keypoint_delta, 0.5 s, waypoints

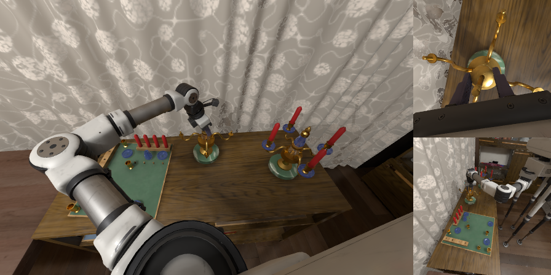R -2 486 505, 29 94 18, 52 1 -86, 41. Base. Camera 1447, 0 73 68, 100 0 0

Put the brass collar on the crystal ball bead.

R500500500492499513507499487 B500500500
